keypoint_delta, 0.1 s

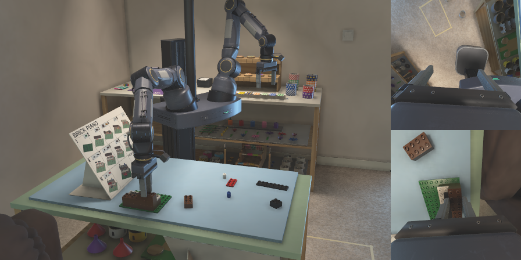R -196 631 1238, 0 100 0, -34 0 -94, 31. L 363 402 1987, 0 100 0, -76 0 -65, 110. Base. Camera 719, -1 31 95, 100 3 0

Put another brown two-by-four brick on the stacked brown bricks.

R501495500500500500499500500 L500500500 B500500500
